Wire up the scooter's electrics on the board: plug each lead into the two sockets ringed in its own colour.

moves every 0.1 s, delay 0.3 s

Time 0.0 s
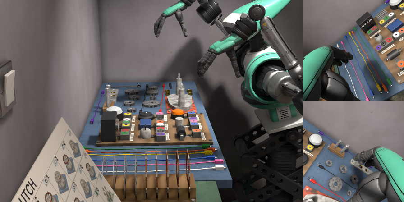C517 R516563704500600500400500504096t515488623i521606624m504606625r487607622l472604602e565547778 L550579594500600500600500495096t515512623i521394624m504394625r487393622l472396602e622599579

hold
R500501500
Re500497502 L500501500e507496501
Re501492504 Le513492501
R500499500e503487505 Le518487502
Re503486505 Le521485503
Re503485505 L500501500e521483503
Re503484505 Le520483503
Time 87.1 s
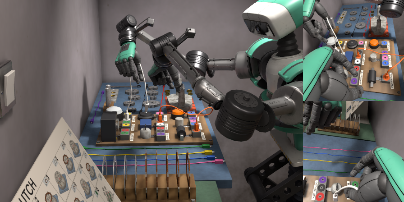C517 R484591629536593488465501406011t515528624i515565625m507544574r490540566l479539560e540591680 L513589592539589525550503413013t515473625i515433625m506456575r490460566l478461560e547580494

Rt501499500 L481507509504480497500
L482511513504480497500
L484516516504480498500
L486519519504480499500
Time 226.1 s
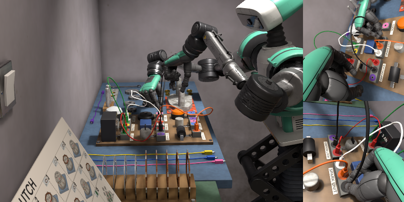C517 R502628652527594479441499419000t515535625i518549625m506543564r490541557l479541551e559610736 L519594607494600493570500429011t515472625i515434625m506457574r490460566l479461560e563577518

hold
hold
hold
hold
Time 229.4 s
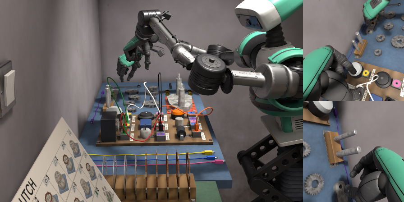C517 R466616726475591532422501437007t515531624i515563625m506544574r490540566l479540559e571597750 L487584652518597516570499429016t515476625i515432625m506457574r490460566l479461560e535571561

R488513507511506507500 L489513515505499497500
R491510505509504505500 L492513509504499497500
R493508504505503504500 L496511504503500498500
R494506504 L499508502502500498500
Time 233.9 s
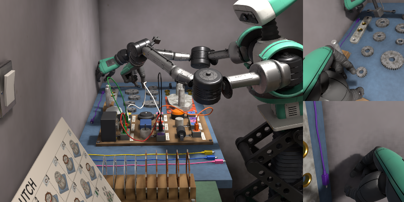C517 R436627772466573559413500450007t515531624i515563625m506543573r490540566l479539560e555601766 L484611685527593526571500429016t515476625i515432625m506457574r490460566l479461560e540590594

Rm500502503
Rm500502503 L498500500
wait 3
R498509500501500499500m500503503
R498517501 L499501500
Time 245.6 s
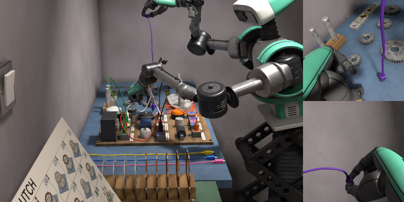C517 R491543715431560539428443460001t514535624i516558624m507545562r490543556l478542551e553583769 L489633688520592533583502444016t515476625i515432625m506457574r490460566l479461560e545599587

hold
hold
hold
L505501506499499500500
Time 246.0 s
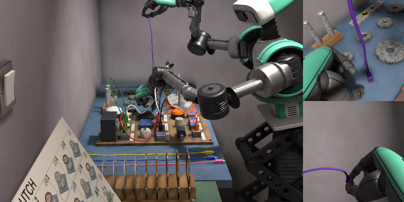C517 R491543716431560539428443460001t514535624i516558624m507545562r490543556l478542551e553583769 L493636692516592536587503452016t515476625i515432625m506457574r490460566l479461560e545600587

L509503513
L511503515
L508502513
hold
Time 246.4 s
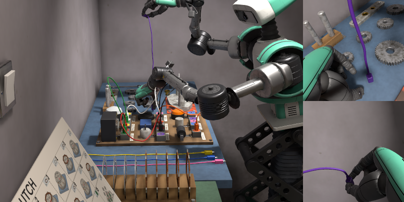C517 R491543715431560539428443460001t514535624i516558624m507545562r490543556l478542551e553583769 L493636692516592536588503452016t515476625i515432625m506457574r490460566l479461560e545600587

L502500503
hold
Lt500495500i500503500
Lt500493500i500505500
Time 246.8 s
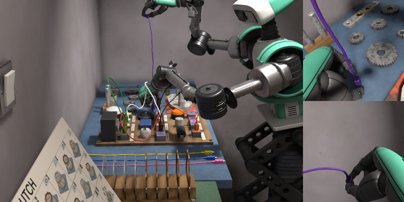C517 R491543715431560539428443460001t514535624i516558624m507545562r490543556l478542551e553583769 L497637698516592535588503452016t515476625i515432625m506457574r490460566l479461560e544601590

Lt500493500i500505500
Lt500494500i500505500
Lt500495500i500505500
Lt500495500i500505500
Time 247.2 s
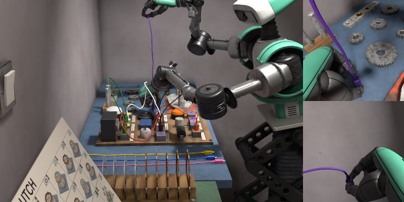C517 R491543715431560539428443460001t514535624i516558624m507545562r490543556l478542551e553583769 L497637698516592535588503452011t515472625i515434625m506457574r490460566l479461560e544601590

Lt500494500i501506500
Lt500498499i500502499
Lt501494497i501507497m500500499r500500499l500499499
Lt501489496i502511496m500500497r500500497l501500497
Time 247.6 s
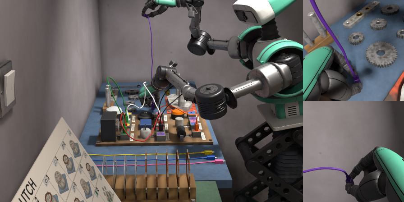C517 R491543715431560539428443460001t514535624i516558624m507545562r490543556l478542551e553583769 L497637698516592535588503452002t515465625i515440626m506457574r490460566l479461560e544601590

Lt501486495i502512496l501500497
Lm500500497r500500497l501499497
Li502512496m500500497r500500497l501500497
Lm500500497r500500497l500500498
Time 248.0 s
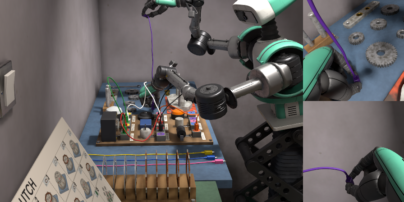C517 R491543715431560539428443460001t514535624i516558624m507545562r490543556l478542551e553583769 L497637698516592535588503452000t515464624i516442625m506456573r490460565l479461558e544601590

Lt502488496m500500497r500500497l500500498
hold
Lm500500497r500499497l500499498e501506501
Le504519505
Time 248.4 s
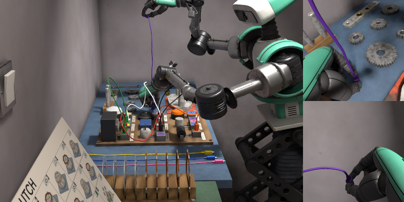C517 R491543715431560539428443460001t514535624i516558624m507545562r490543556l478542551e553583769 L497637698516592535588503453000t515463624i516441625m507456570r490460561l479461555e544601590

Lm500500497l500499498e507530509
Lm500500497r500499499e510534512
L501500501e511534514
L501500500e513533517
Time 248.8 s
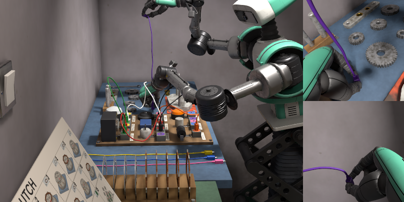C517 R491543715431560539428443460001t514535624i516558624m507545562r490543556l478542551e553583769 L497637698516592535588503453000t515463624i516442625m507456566r490459558l479460552e544604591

Lm500499499r499499499l500499500e513531518
hold
hold
L500500500500500500500
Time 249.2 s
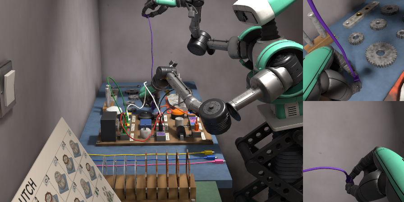C517 R491543715431560539428443460001t514535624i516558624m507545562r490543556l478542551e553583769 L497637698516592536588503452000t515463624i516442625m507456563r490459557l478459551e549618596

hold
hold
hold
R506495495 L500489499
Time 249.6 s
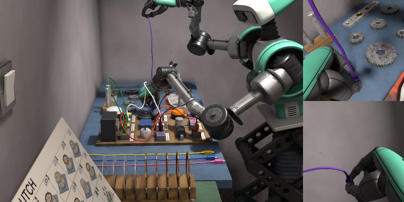C517 R491543715431560539428443460001t514535624i516558624m507545562r490543556l478542551e553583769 L497637698516592536588503452000t515463624i516442625m507455562r490458556l478458551e551622599

R511493489499499499500 L500477498
R514495486496497495500 L501464494
R514502488492495491500 L502458490
R514508489490493489500 L501453485
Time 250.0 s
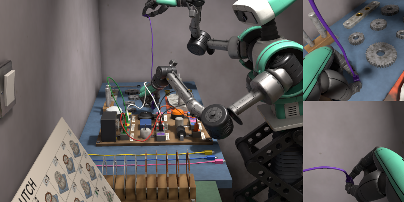C517 R492543715431561539428443460001t514535624i516558624m507545562r490543556l478542551e553583768 L497637698516592535588503453000t515463624i516442625m507455562r490458556l478458551e551622599

R514512488488492488500 L502452481
R515516486488492486500e498506497 L502453475
R516517484488492486500e503501505 L503456470
R517520483489492486500e507498511 L503458466500499499500
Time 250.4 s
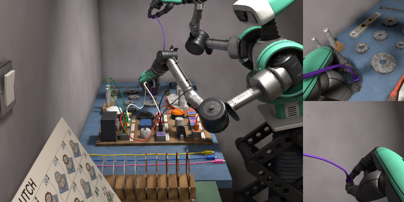C517 R498544709436572527425448460001t514535624i516558624m507545562r490543556l478542551e550582765 L497618693516592536588503453000t515463624i516442625m507455562r490458556l478458551e547616598

R518522483489492486500e506503509 L503461464500497499500
R519524482489491486500e503511503 L503463462500494500500
R519526481489491486500e504513504 L504466459500490500500
R520528481489492485500e506513508 L505470456499488499500
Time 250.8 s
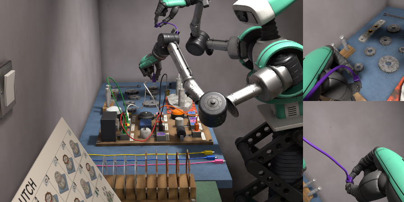C517 R505553702449586507420456460001t514535624i516558624m507545562r490543556l478542551e551583766 L499601681516592536589503454000t515463624i516442625m507455562r490458556l478458551e546609593

R520529481489492485500e506516506 L505474454499488499500
R520530481489492485500 L505478452499487500500
R520530480489491485500 L505482450500487500500
R519531480490491485500 L506489448500486499500
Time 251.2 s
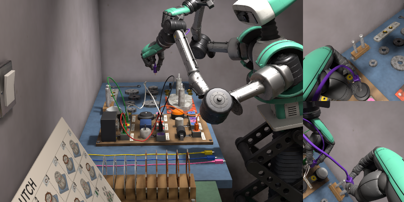C517 R513564693467594488417465456001t514535624i516558624m507545562r490543556l478542551e553587768 L500588664511592537594503466000t515463624i516442625m507455562r490458556l478458551e547603584

R519532480490492485500 L505495448499486499500
R518532480490492485500 L505504448499486499500
R517530482490492486500 L505509453499487499500
R511519489494495491500 L504508469500491500500
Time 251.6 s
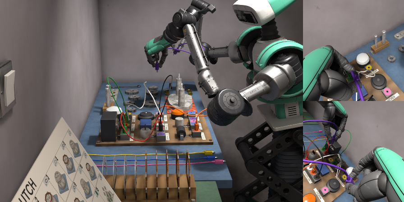C517 R522576685489595471417475451001t514535624i516558624m507545562r490543556l478542551e555597768 L502582644504592539599502485000t515463624i516442625m507455562r490458556l478458551e553601573

R505507496 L502503488500496500500
hold
L499500501
L499500500499500500500
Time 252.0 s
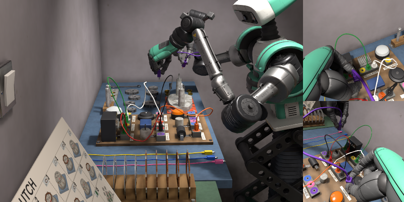C517 R528586678506592461418483446001t514535624i516558624m507545562r490543556l478542551e558608768 L503584628498592539600502500000t515463624i516442625m507455562r490458556l478458551e563602562

L500500500
hold
R503506496498498497500 L502507492500497500500
R509518490494495491500 L503519477500492500500
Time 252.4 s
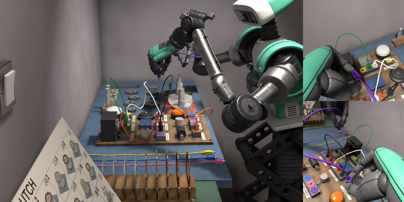C517 R528586678506592461418483446001t514535624i516558624m507545562r490543556l478542551e558608768 L503585628498592538600502500000t515463624i516442625m507455562r490458556l478458551e563602562

R514528485491492486500 L504532466500488499500
R515530483491492485500 L504540466500487499500
R514528484491492485500 L503545473500487500500
R512527486491492485500 L502549481500488500500
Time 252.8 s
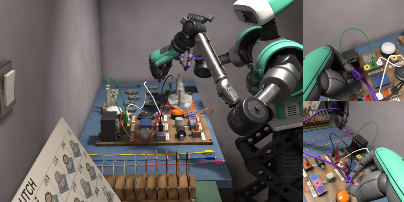C517 R530589676512590458418485444001t514535624i516558624m507545562r490543556l478542551e560611767 L503588625496593538600502505000t515463624i516442625m507455562r490458556l478458551e567604559

R510524488491492485500 L502549487499490500500
R508521490492493486500 L502546491499492499500
R507518492494494489500t503512496i502491497 L502540494499493500500
R506517493496496492500 L501533497500494500500
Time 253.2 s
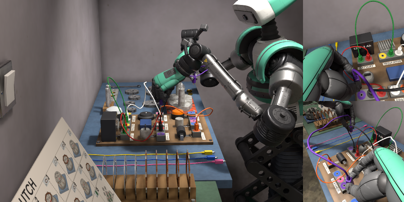C517 R537602669538577449424495435001t514535624i516558624m507545562r490543556l478542551e566622765 L504608613490592537597501524000t515463624i516442625m507455562r490458556l478458551e584608550

R506515494497497495500 L501525499500496500500
R505513495 L500518500500497500500
R503509497 L500511500
hold
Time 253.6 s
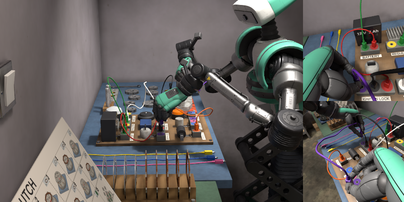C517 R540608666552567447428500430001t515536624i517558625m507545562r490543556l478542551e571629763 L505622611487593535595501532000t515463624i516442625m507455562r490458556l478458551e594611548

hold
hold
L499500501499500501500
L499501502
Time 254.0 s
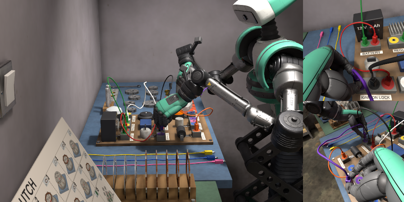C517 R541612664554566447429501429001t515536624i517558625m507545562r490543556l478542551e573631763 L505627611486593535594501534000t515463624i516442625m507455562r490458556l478458551e595612548

L499502502499501501500
L500503500
L500504500
L500504500
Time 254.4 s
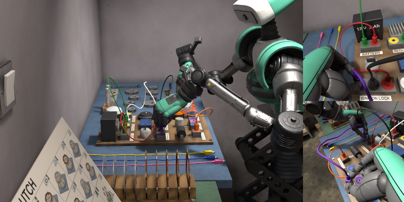C517 R541612664554566447429501429001t515536624i517558625m507545562r490543556l478542551e573631763 L504627611485593534594503534000t515463624i516442625m507455562r490458556l478458551e595612549

L500506500
L501507500
hold
hold
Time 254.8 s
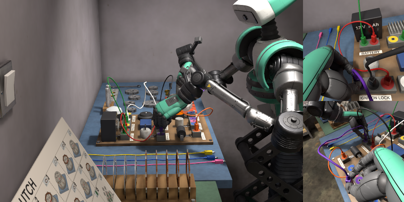C517 R541612664554566447429501429001t515536624i517558625m507545562r490543556l478542551e573631763 L504629611485593534594503533000t515463624i516442625m507455562r490458556l478458551e596613549

L500504500
hold
R500500500
Lt500487496i502513495r500499500
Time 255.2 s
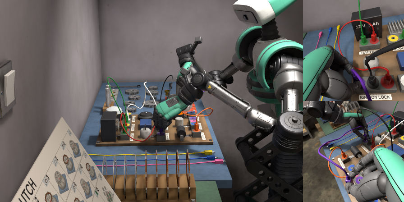C517 R541612664554566447429501429001t515536624i517558625m507545562r490543556l478542551e573631763 L504630611484593534594504534000t516463624i516442625m507455562r490458556l478458551e596613549

L500507501499500500500t501479492i503521491m500500501
L501510502497500500500t502472488i505527487
L501513502497505499500t502472487
L500514500498513499500i505527487
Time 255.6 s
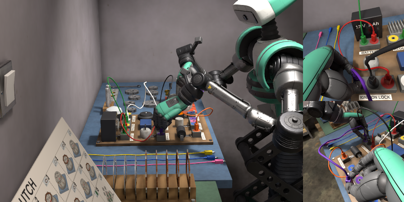C517 R541612664554566447429501429001t515536624i517558625m507545562r490543556l478542551e573631763 L504630611484593534594504534000t516463624i516442625m507455563r490457556l478458551e596613548

L499515499499518498500m500500499
L499516499500520498500
L499516499500520498500
L499517499500520498500
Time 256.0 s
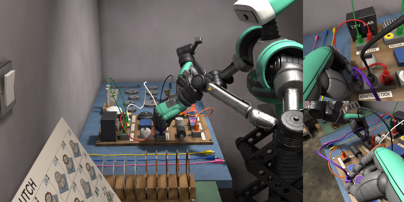C517 R542612665554566447429501429001t515536624i517558625m507545562r490543556l478542551e573631763 L504631611486593533597506523000t516462624i517442625m507455563r490457556l478458551e597612548

L500514499500515498500
L500513500500508498500
hold
L501513501
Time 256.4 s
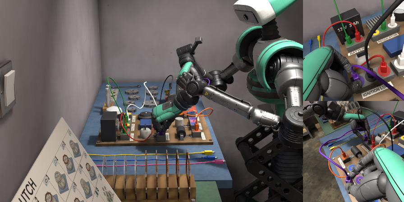C517 R542612664554566447429501429001t515536624i517558625m507545562r490543556l478542551e573631763 L504632611494594535600506500000t517461623i517441625m507455562r490457556l478458551e599608546

hold
Re498496504
Re497486513
Re495476521
Re495471524
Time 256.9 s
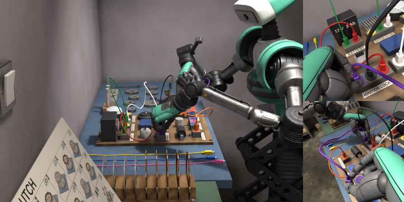C517 R542612664554566447429501429001t515536624i517558625m507545562r490543556l478542551e573631763 L504632611497593536600506493000t518461623i517441625m507455562r490457556l478458551e599607546

Re496470522
Re497477516
R498500499
hold
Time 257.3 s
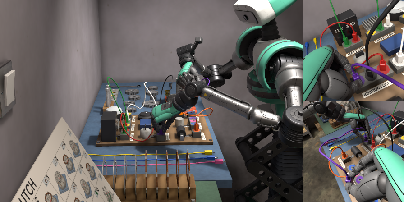C517 R542612664554566447429501429001t515536624i517558625m507545562r490543556l478542551e571623770 L504632611496593536600506493000t518461623i517441625m507455562r490457556l478458551e599608546

hold
hold
L501512501t500475489i504527487
L500508501500500499500t500488495i502514495
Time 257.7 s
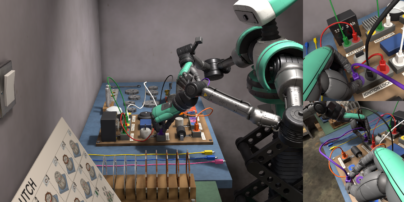C517 R542612664553566447429501429001t515536624i517558625m507545562r490543556l478542551e571617774 L504632611497593536600506493000t518461623i517441625m507455562r490457556l478458551e599608546

L500503500t500501500i500501500
L500501500i500499500
L500499500t500501500i500499500
R499497499 L501490497500500500500t500501500i500498500
R499493498500499500500 L503481493t500502500i500497500
R497487496501497500500 L513473488500501500500t498506500i499495499m500501505r500501504l500500502
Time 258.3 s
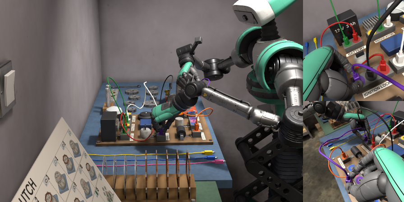C517 R541612664554566447429501429001t515536624i517558625m507545562r490543556l478542551e571618774 L504632611497593536600506493001t519463624i517440626m507455562r490457556l478458551e599607546

R496482493501496501500 L524469486501502499500i499497500m500502507l501502505e520495497
R493475487500493502500 L534465483501504499500t498505501i499499500m500502508r500503504l500501503e523516504
R490474483500491502500 L539463480502504499500m499500506r500502504l501502504
R487484480501489502500 L542464478501504498500t498501501l500501504
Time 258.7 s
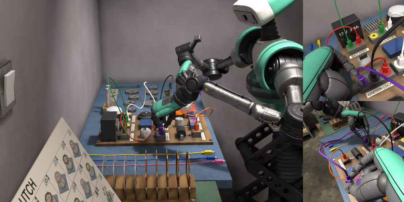C517 R541610664554566447430501429001t515536624i517558625m507545562r490543556l478542551e568617772 L505628609497593536600506493004t518465624i517437626m507455563r490457557l478458551e601603544

R485499480501489502500 L543464478501505497500m500500502r500500502l501501503
R489517484500490502500 L544466477501506497500t499500500m500500502r500500502l500500502
R493530489500493501500 L546469477502506497500r500500502
R496537494500496501500 L548473476502506497500m500499501
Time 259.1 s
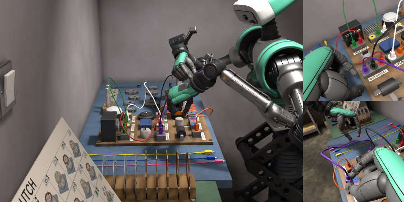C517 R537601658558568455439500421001t515536624i517558625m507545562r490543556l478542551e557614762 L520612601499593537599505488011t516471625i516435625m506457572r490460563l479461557e610612547

R497538496500497501500 L549477475502507497500e510508505
R499536498 L546486474502507497500r500500501e520502503
R499531498 L542496476502506497500e529499503
R499526499 L533507482501504497500e531502507
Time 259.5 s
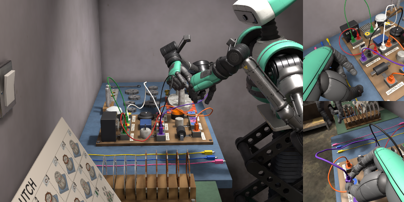C517 R534609653562569462448499415001t515536624i517558625m507545562r490543556l478542551e555617756 L536600593504592539598503483010t515471625i516435625m506457574r490460565l478461559e613619550

R500521500 L523515488e529506510
R500515501 L512517493e523506510
R500511500 L505515497e517504507
R500505500 L501508499
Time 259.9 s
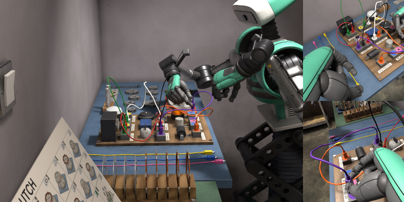C517 R533624652562569463450499414001t515536624i517558625m507545562r490543556l478542551e559622756 L555597582510591540597500475011t515471625i516435625m506456574r490460566l478461559e623621552

R500502500
hold
hold
R501499501497500501500t504512497
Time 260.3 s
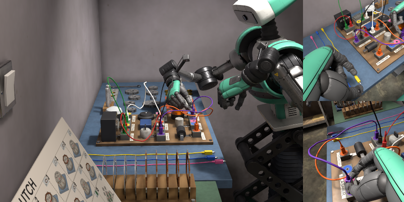C517 R533628652562569463450499414001t515536624i517558625m507545562r490543556l478542551e560624756 L558602581511591540597500474011t515471625i516435625m506456574r490460566l478461559e630622555

R502499502494501501500
R502501502
R501502501498500500500
R500504500
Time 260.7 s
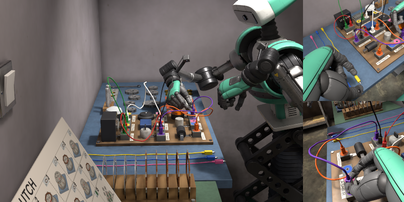C517 R533628652562569462450498414001t515536624i517558625m507545562r490543556l478542551e561624756 L558602581511591540597499474011t515471625i516435625m506456574r490460566l478461559e630622555

R499505500t501512496
R500506500
R501506500
R501505500
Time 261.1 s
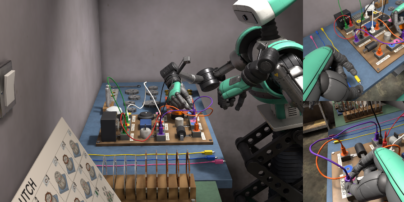C517 R533629653561568459449494414001t517536624i517558625m507545562r490543556l478542551e563626758 L558602581511591540597499474011t515471625i516435625m506456574r490460566l478461559e630622555

hold
hold
hold
R501506501498500500500
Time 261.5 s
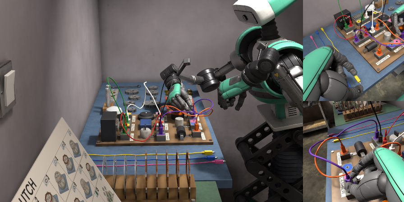C517 R533631653561568459449494414000t516536624i517558625m507545562r490543556l478542551e563627757 L558602581511591540597499474011t515471625i516435625m506456574r490460566l478461559e630622555

R501511501496499500500t501518493i502482493m500500501
R501512500497492499500t502526488i504475488
R500511499499485499500i505474488
R499510497500480500500t500526488i505473487
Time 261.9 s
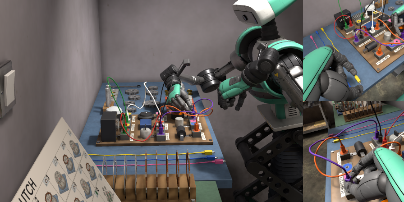C517 R533632653561567458449492414000t518537624i517558625m507545562r490543556l478542551e564627758 L558602581511591540597499474011t515471625i516435625m506456574r490460566l478461559e630622555

R500511497501479501500
R501511496501479501500
R501511497502480500500
R502510498502487500500
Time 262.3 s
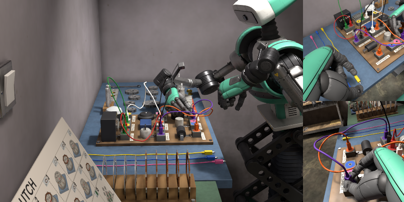C517 R533634653569565469467489406000t521538624i516558624m507545563r490543556l478542551e561628752 L558602581511591540597499474011t515471625i516435625m506456574r490460566l478461559e630622556

hold
R503509500t495527487i504475488m500500499
hold
hold
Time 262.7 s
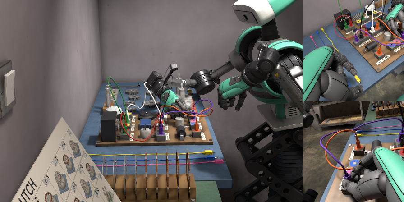C517 R533634652574566484488490401000t524537624i517557624m507545563r490543556l478542551e555625742 L558602581511591540597499474011t515471625i516435625m506456574r490460566l478461559e630622556

L499500499
L497501497500501501500
L494502494499503502500
L489504490498505503500e489503499
L484506486496507504500e483504498
